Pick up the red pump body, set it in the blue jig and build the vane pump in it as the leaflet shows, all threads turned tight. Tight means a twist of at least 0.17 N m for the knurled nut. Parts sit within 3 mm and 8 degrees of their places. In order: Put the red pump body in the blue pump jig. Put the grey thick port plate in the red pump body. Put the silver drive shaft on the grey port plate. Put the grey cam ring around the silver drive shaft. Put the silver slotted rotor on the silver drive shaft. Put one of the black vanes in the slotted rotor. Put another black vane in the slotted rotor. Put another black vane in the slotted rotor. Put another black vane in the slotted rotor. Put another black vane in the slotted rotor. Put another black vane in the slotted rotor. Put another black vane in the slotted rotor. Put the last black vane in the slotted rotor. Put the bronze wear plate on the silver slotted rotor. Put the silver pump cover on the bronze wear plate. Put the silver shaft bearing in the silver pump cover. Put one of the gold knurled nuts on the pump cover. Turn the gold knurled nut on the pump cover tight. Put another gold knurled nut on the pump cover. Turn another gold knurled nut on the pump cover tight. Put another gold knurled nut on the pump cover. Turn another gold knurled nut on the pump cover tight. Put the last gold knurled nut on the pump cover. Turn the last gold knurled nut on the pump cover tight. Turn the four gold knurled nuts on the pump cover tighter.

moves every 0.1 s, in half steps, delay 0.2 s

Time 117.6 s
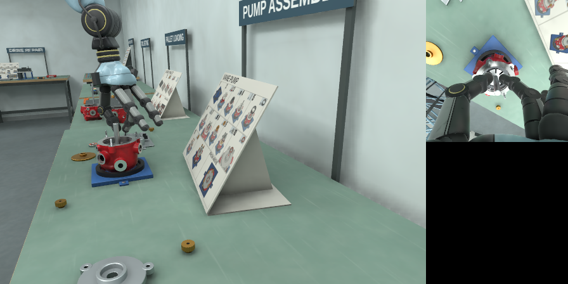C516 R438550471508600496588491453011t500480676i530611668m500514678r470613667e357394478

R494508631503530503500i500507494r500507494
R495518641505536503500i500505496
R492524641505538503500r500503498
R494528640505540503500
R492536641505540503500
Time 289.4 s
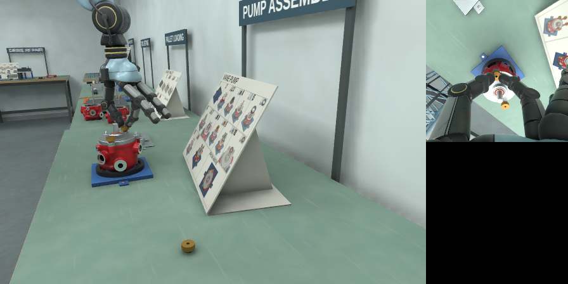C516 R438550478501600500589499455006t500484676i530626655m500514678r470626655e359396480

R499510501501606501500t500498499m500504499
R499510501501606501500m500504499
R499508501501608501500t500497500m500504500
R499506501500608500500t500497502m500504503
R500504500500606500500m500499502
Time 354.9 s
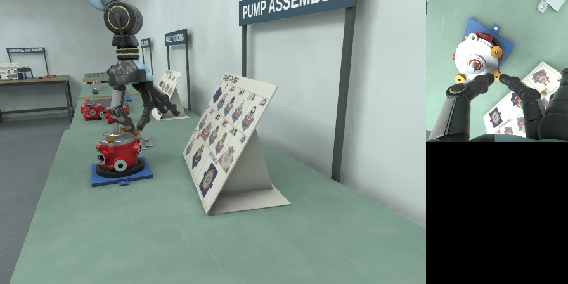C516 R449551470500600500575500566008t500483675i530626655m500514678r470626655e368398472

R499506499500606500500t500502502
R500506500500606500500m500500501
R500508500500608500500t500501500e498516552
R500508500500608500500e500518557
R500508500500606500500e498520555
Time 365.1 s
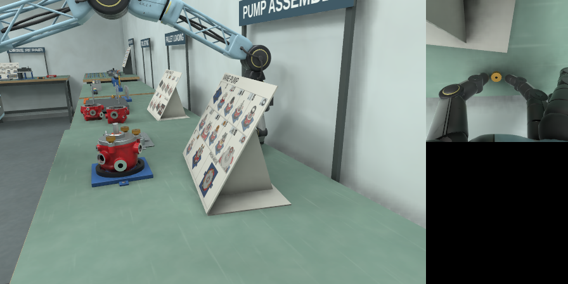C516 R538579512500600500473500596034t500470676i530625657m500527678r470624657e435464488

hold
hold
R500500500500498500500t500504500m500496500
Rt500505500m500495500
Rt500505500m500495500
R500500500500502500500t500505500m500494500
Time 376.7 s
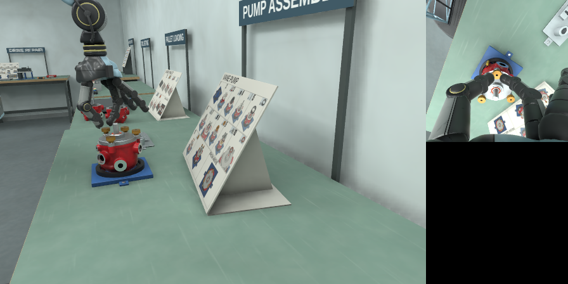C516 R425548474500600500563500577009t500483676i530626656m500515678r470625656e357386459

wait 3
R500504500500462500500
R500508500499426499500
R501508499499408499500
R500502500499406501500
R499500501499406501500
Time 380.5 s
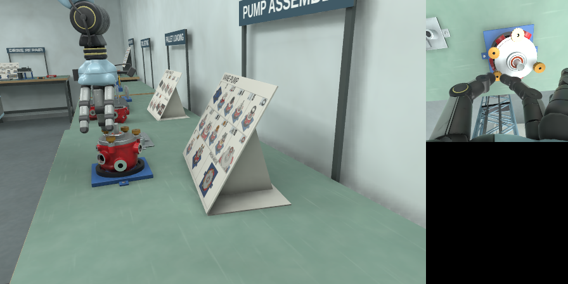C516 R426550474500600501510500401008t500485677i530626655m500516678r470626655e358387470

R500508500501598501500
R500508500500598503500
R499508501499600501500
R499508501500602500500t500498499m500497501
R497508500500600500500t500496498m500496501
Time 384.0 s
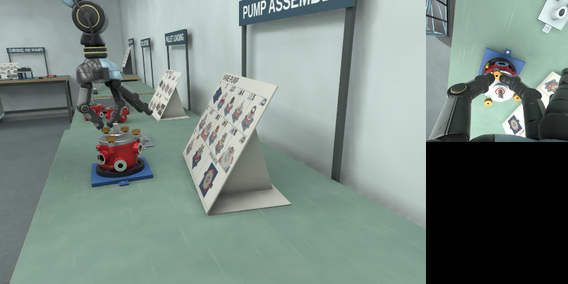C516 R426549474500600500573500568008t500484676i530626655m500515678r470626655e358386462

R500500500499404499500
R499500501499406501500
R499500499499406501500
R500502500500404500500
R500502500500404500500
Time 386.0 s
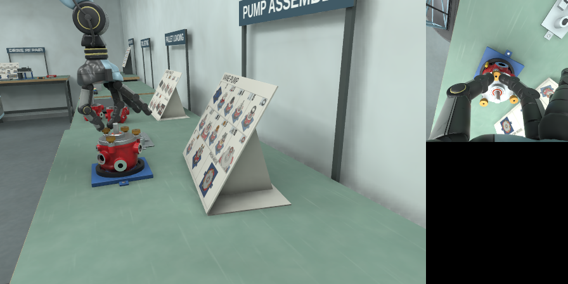C516 R426550474500600500577500564008t500482676i530626655m500513679r470626655e360387461

R499510499501600501500
R497508500501600501500
R497508500501598501500
R497510500500598500500
R496510501500600500500
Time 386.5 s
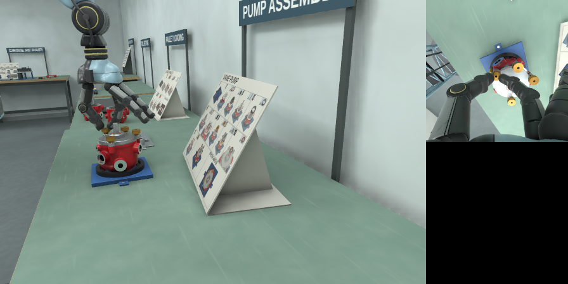C516 R426550474500600500599500484008t500482676i530626655m500513679r470626655e359387466

R497508503501600501500
R499510501501598501500
R499510501501598501500
R497508503501600501500
R497508503501600501500
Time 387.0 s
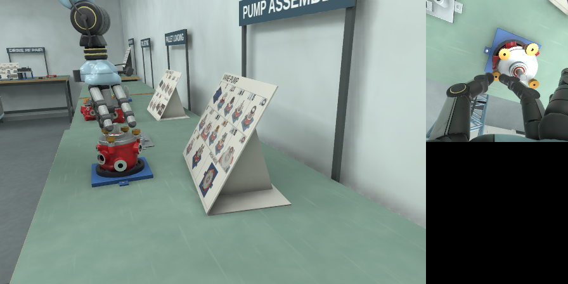C516 R426550473500600500553500415009t500481676i530626655m500514679r470626655e358387470

R497510503500598500500
R497510503500598500500t500503499m500501499
R500508503501600501500t500504498m500502498
R500508503501602501500t500506498m500502498
R499508501500602500500
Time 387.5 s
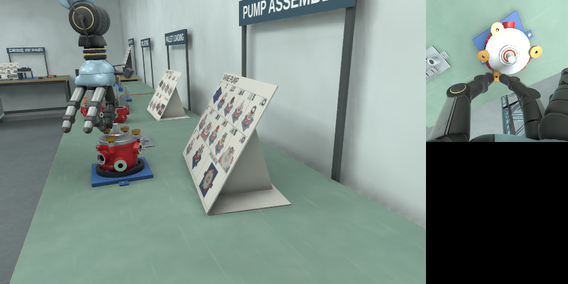C516 R425550473500600500471500404009t500482676i530626655m500514678r470626655e357387475

R499506501500602500500t500505499m500499500
R497506500501602501500t500503500m500496502
R499506499501592501500
R497506500500556500500t500498500m500498501
Rt500498501m500497501
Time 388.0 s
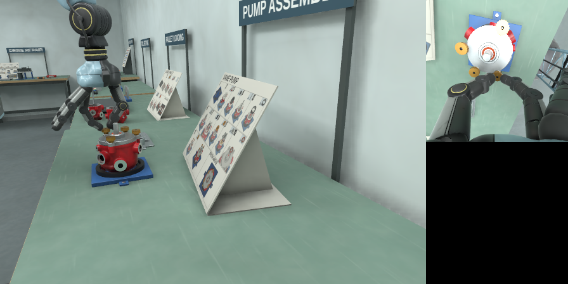C516 R426551474500600500408500461009t500484676i530626655m500516678r470626655e357388482

R500508500500504500500t500497500m500496500
hold
Rt500499500m500496500
R501502501500472500500t500501500
R501496501500432500500t500503500
R503494500499406499500t500502500m500501500
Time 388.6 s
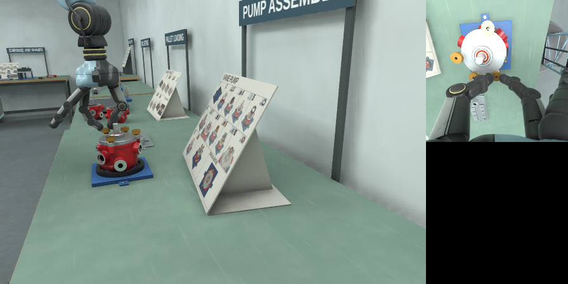C516 R425551474500600500403500476009t500482676i530626655m500514678r470626655e357389484

R503494500499402499500t500503500m500501499
R501498501500402500500t500501500m500502498
R500500500500404500500t500499500m500501499
R501500499500404500500t500499500
R500500500500404500500m500500501
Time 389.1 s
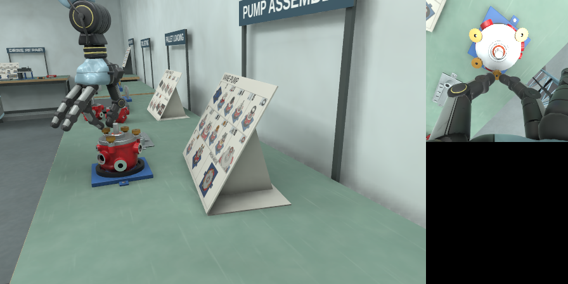C516 R425549474500600500445500417007t500484676i530626655m500514678r470626655e356388478

R500500500500404500500
R500500500500404500500
R500500500500404500500
R500500500500404500500
R500500500500404500500
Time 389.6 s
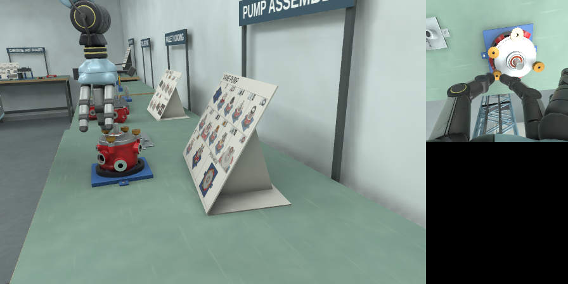C516 R425549474500600500526500404009t500483676i530626655m500515678r470626655e357387473

R500500500500404500500
R500500500500406500500
R500500500499406499500
R500500500500404500500
R500500500500404500500
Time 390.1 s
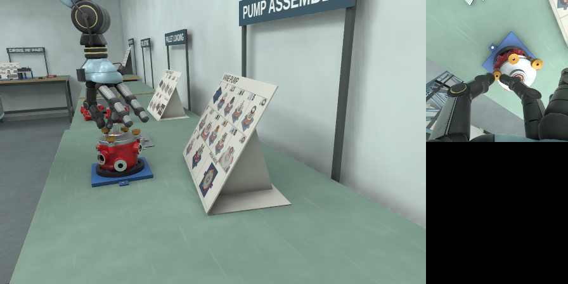C516 R426550474499600500590501457008t500483676i530626655m500515678r470626655e358387469

R501500499500404500500
R500500500500404500500
R499498501500404500500
R500500500500404500500
R499500499499404499500
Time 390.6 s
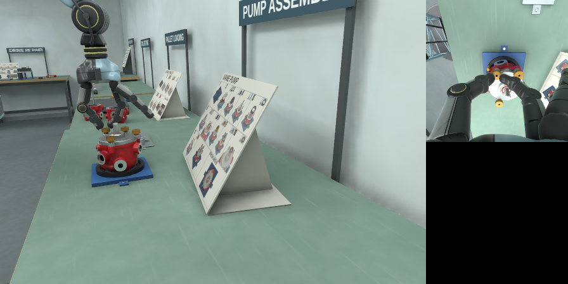C516 R426549474500600500592500539008t500483676i530626655m500515678r470626655e358387465

R499500499499406499500
R500500500500404500500
R500500500499404501500
R500500500499404501500
R500500500500404500500
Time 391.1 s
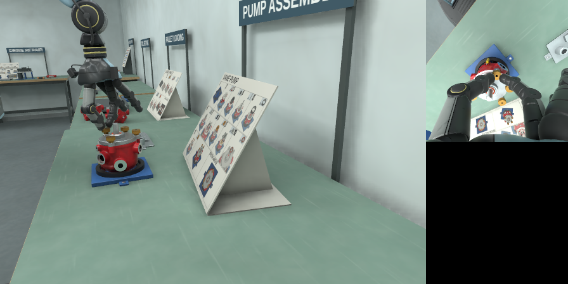C516 R425549474500600500531500595008t500483676i530626655m500515678r470626655e358386461

R500502500500404500500
R500504500500404500500
R500506500499408499500
R500508500500460500500
R500508500500532500500m500499500
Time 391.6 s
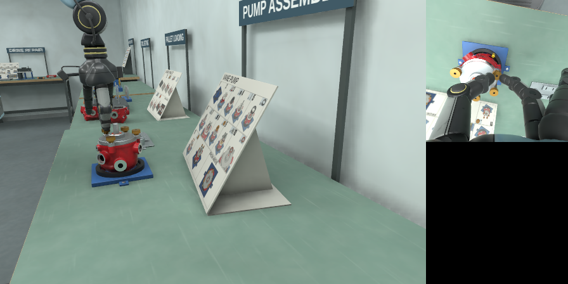C516 R426550474500600500449500586008t500483676i530626655m500515678r470626655e359387457

R500510500500582500500
R500508500500598500500m500499501
R500508500501600501500m500499502
R499508499501600501500m500499502
R499508499500600500500
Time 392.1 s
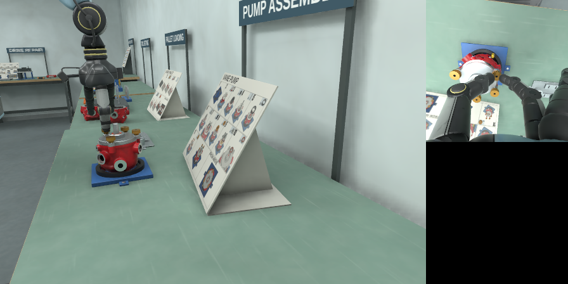C516 R426550474500600500469500595008t500483676i530626655m500514677r470626655e360387458

R499508499500598500500t500501501
R499508499500598500500
R499510499500600500500
R499510499501600501500
R499510499501598501500t500500499m500501499
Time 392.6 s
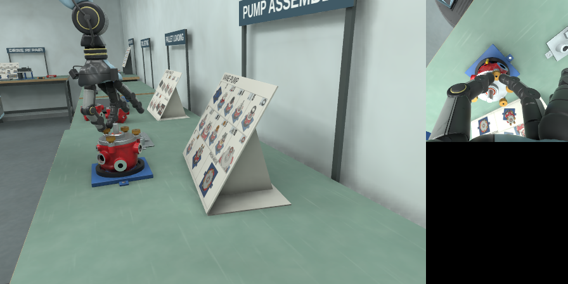C516 R426550474500600500551500586008t500483676i530626655m500514678r470626655e359387462

R499510499501598501500
R499510501500600500500t500501498m500502499
R499508501500600500500t500501498
R499506501501600501500m500502501
R500506500501598501500t500501500m500501502
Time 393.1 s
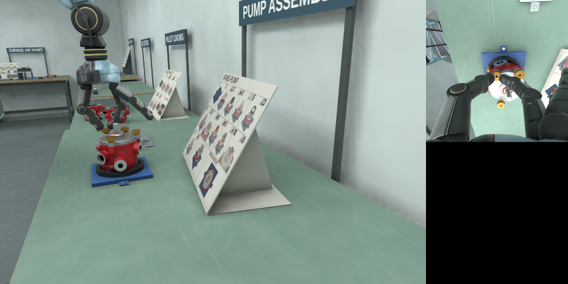C516 R426551474500600500598500518008t500483675i530626655m500515677r470626655e359387467

R500506500500598500500t500501502m500497502
R500506500500598500500
R499506501501600501500t500500501m500500501
R500508500501600501500
R499508501501600501500m500501500
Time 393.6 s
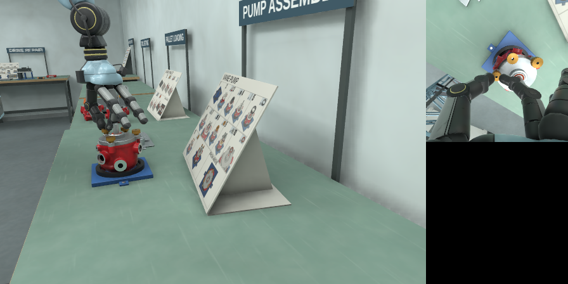C516 R426550474500600500579500438008t500483676i530626655m500514678r470626655e358387471

R499508501500598500500
R499508501500598500500
R499508501500600500500m500500501
R500508500501602501500m500499502
R500508500501604501500e504504523
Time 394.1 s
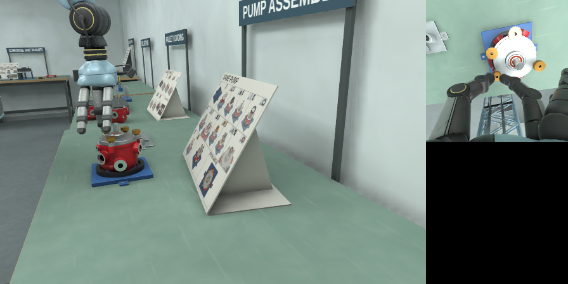C516 R426551474500600500505500400009t500483676i530626655m500515678r470626655e358388476

R499508501500604500500
R499508501500604500500
R500508503500602500500
R501508501500600500500
R501508501501570499500m500500499
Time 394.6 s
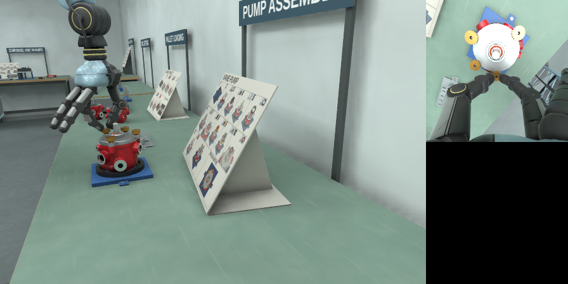C516 R425550474500600500426500433008t500483676i530626655m500514678r470626655e357388482

R501508501501534499500
Rt500501500m500500499
hold
Rm500499501
R500504500500486500500m500498502
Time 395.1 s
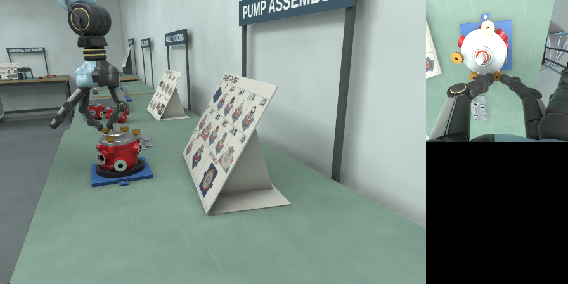C516 R425551474500600500403500476009t500483676i530626655m500515677r470626655e356389487

R500498500500448500500t500500501m500496502
R500494500500414500500m500499500
R501494499500400500500
R503498500499400499500m500500498
R501500501499400499500t500500499
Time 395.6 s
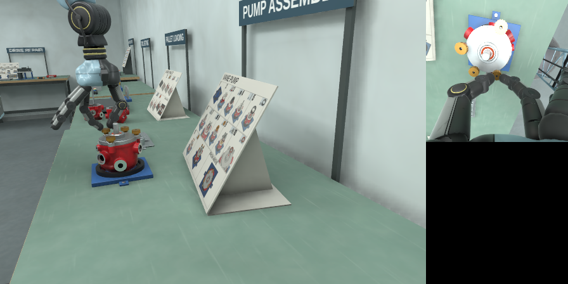C516 R425550474500600500416500446008t500483676i530626655m500514679r470626655e356388483

R499500501500402500500m500501500
R500498500500404500500m500500501
R501500499500404500500
R500500500499404499500
R500500500499404499500
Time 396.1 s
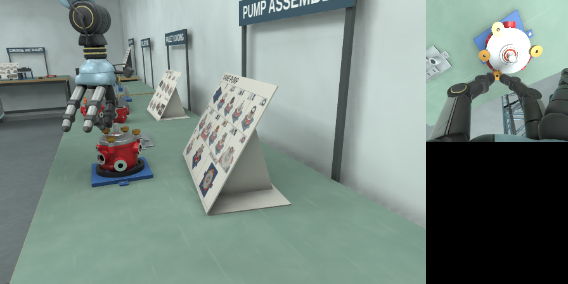C516 R425550474500600500487500401008t500484676i530626655m500515678r470626655e357387477

R500500500500404500500
R500500500499404501500
R500500500499404501500
R500500500500404500500
R500500500500406500500
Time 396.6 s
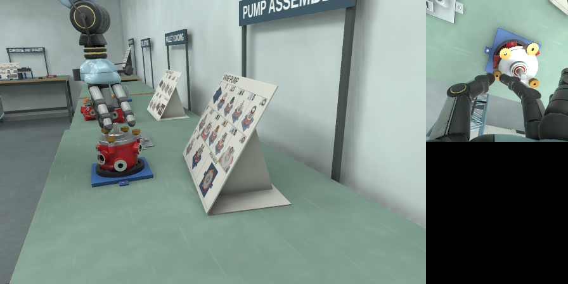C516 R426550474500600500567500426008t500484676i530626655m500515678r470626655e357387472

R500500500500406500500
R500500500500404500500
R500500500500404500500
R500500500500404500500
R500500500500404500500
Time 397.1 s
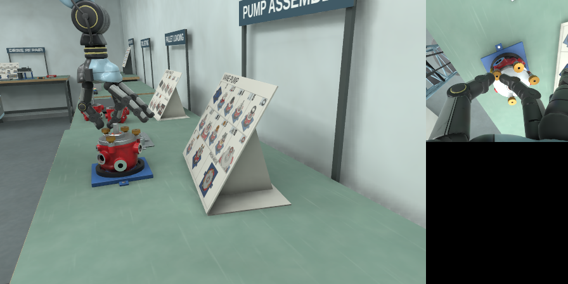C516 R426550474500600500600500501008t500484676i530626655m500515678r470626655e358387468

R500500500499404499500
R500500500499404499500
R499500501500404500500
R499500501499404501500
R499500499499404501500
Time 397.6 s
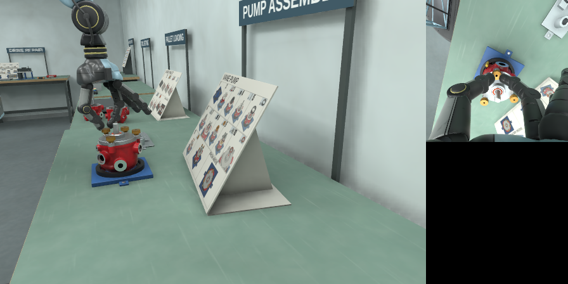C516 R426550474500600500565500576008t500484676i530626655m500515678r470626655e358387464

R500500500500406500500
R500500497500408500500
R501500499500408500500
R500502500500406500500
R500506500500404500500
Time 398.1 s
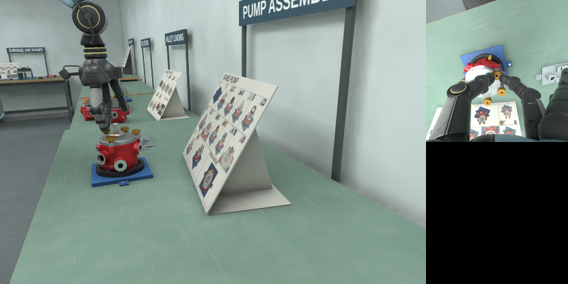C516 R425550474500600500486500599008t500484676i530626655m500515678r470626655e359387460

R499508499499432499500
R500508500500502500500
R499510499500566500500m500499499
R500510500500596500500t500500501
R500508500500600500500t500499501m500499500
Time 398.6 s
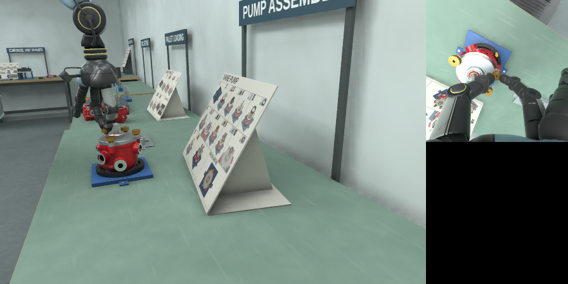C516 R425550474500600500434500576008t500483676i530626655m500515678r470626655e360387457

R500508500500600500500m500499501
R499508499501600501500m500499502
R499508499501600501500t500500501m500498502
R499508499500600500500
R499508499500600500500
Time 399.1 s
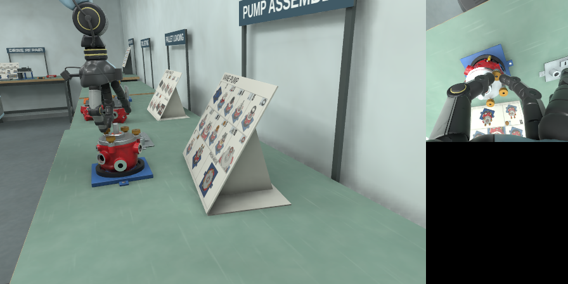C516 R426551474500600500512500599008t500483676i530626655m500514678r470626655e360387461

R499508499500598500500
R499510499501598501500
R499510499501598501500
R499510499501600501500
R497510500500600500500
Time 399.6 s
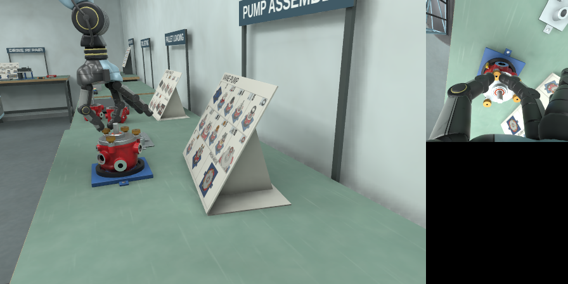C516 R426550474500600500583500556008t500483677i530626655m500514679r470626655e359387466

R497510500500600500500
R499510501500598500500
R499510501501598501500
R499510501501598501500
R499510501501600501500
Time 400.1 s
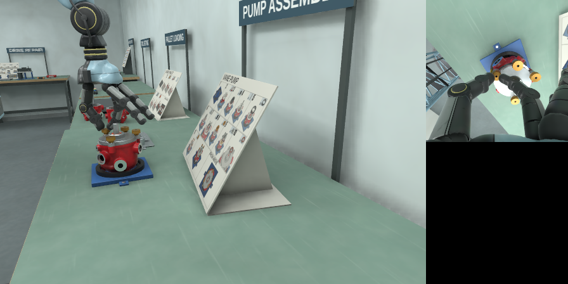C516 R426550474500600500597500474007t500483677i530626655m500514679r470626655e358387470

R499510501501600501500
R499510501500600500500t500500499m500501499
R499510501500602500500m500502499
R500510503500602500500t500501498m500502498
R500508503501602501500m500502499
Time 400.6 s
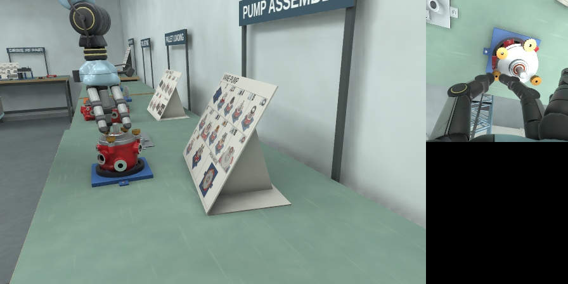C516 R426551473500600500544500410008t500483676i530626655m500514678r470626655e358387475

R500506500501602501500m500501500
R500506500500604500500t500500501m500499502
R500504500500604500500
R500504500500604500500
R500506500500604500500
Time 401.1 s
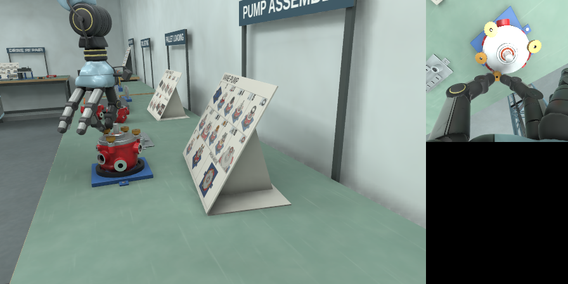C516 R425551474500600500458500409009t500484675i530626655m500516677r470626655e357389482

R501506501500604500500
R501506501500580500500t500500501m500499501
R500506500500542500500t500499501m500498501
hold
Rt500499501m500497501
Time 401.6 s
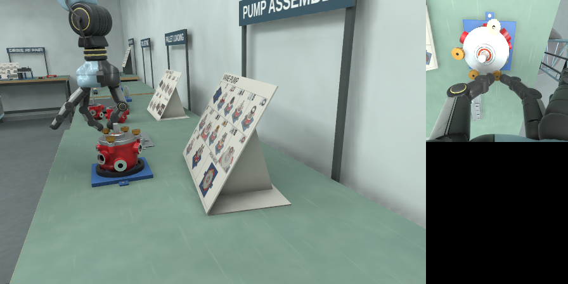C516 R425551474500600500404500471009t500484676i530626655m500515678r470626655e356390490

hold
R503506500500492500500
R503502500500456500500
R503496500499418499500
R501494499500398497500t500501499m500500499
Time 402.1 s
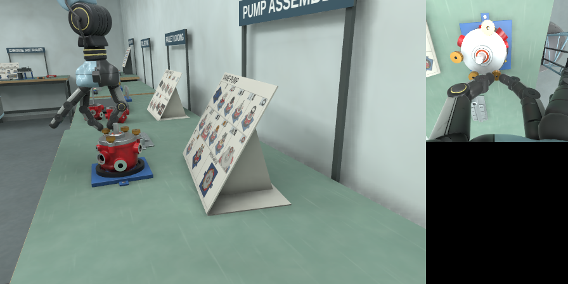C516 R425551474500600500404500474008t500483676i530626655m500514679r470626655e356390490

R501496499501396499500m500501498
R500500500500398500500t500501499m500502498
R501500501500400500500m500501500
R500500500499400499500
R501500499499402499500
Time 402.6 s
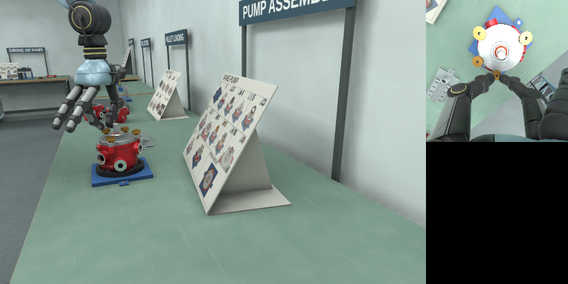C516 R426550474500600500453500411008t500484676i530626655m500515677r470626655e356388481

R500500500500404500500
R500498500500404500500
R500500500500404500500
R500500500500404500500
R500500500497404500500
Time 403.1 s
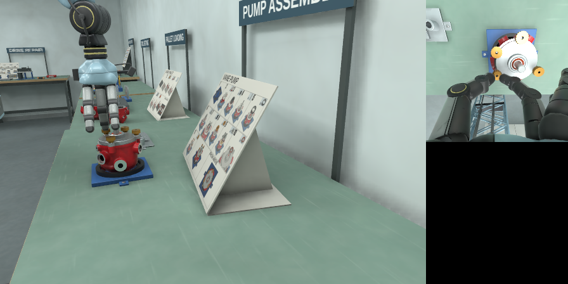C516 R426550474500600500538500407008t500484676i530626655m500515678r470626655e357387475

R500500500499404499500
R500500500500406500500
R500500500500406500500
R500500500499404501500
R499500501499404501500
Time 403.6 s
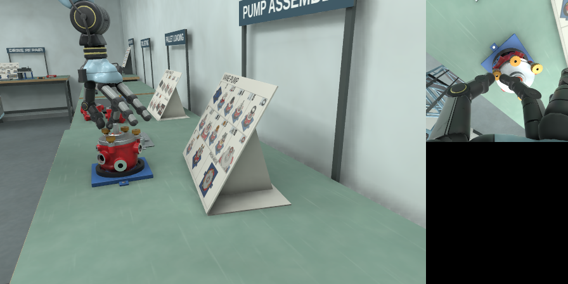C516 R426550474500600500595500468008t500484676i530626655m500515678r470626655e357387471

R500500500500404500500
R501500499500404500500
R499500499500404500500
R500500500500404500500
R500500500500406500500
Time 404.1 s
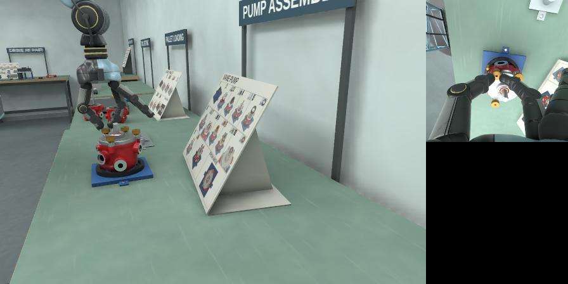C516 R426550474500600500587500550008t500484676i530626655m500515678r470626655e358387467

R500500500500406500500
R500500500499404499500
R500500500499404499500
R499500499500406500500
R499500499499408501500
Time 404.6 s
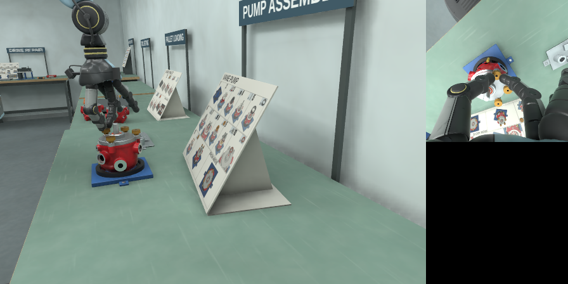C516 R426550474500600500520500598008t500484676i530626655m500515678r470626655e359387462

R500502500499406501500
R499506501500406500500
R500508500500432500500
R500508500500502500500
R500508500500566500500t500499501m500499500
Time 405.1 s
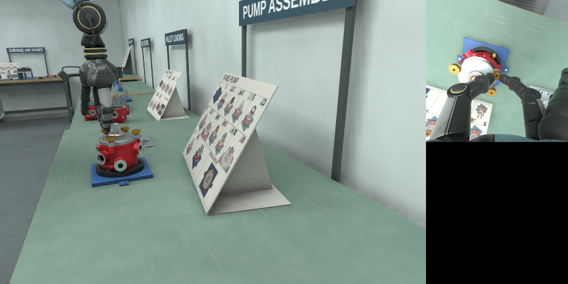C516 R425550474500600500440500580008t500484676i530626655m500515678r470626655e360387458

R500508500500596500500m500498500
R500508500500600500500t500498501m500498500
R500508500500598500500m500497500
R500508500501600499500
R500508500501600499500m500496501
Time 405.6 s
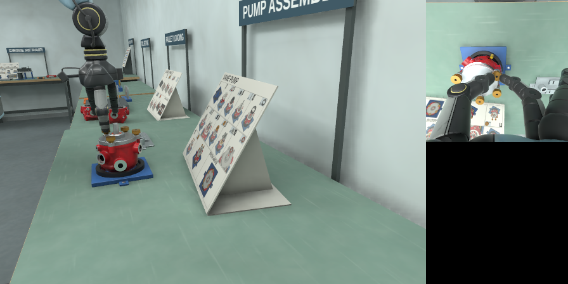C516 R425551474500600500479500598008t500483676i530626655m500515678r470626655e360387461

R501508499501600501500
R501508499501598501500
R500508497501598501500
R497508497500598500500t500502500m500502499
R499508499500600500500m500503498
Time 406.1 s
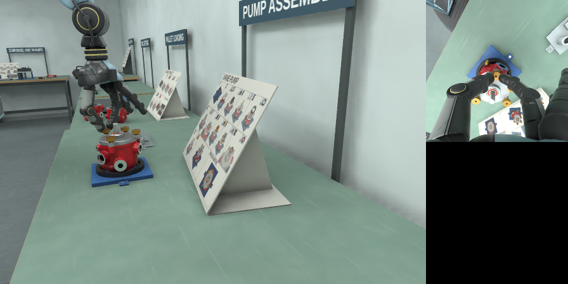C516 R426551474500600500559500580008t500482676i530626655m500513679r470626655e359387465

R499508499500600500500t500503499m500505498
R500508500501600501500m500503499
R500506500501598501500m500501501
R501506501500598500500m500497502
R501506501500598500500
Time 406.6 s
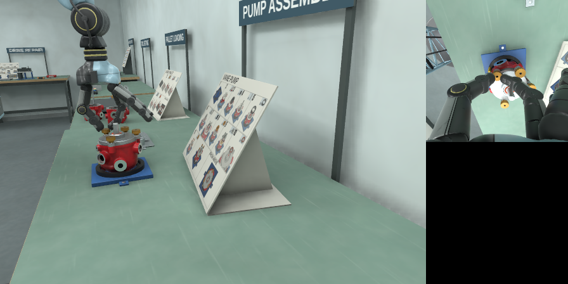C516 R425551474500600500600500508010t500484675i530626655m500517677r470626655e359387469

R501506501500600500500t500498501e500504530
R501506501500602500500t500497502m500495500
R500506500500602500500t500497502m500494499
R500508500500602500500t500497502m500493499
R499508501500602500500m500492497
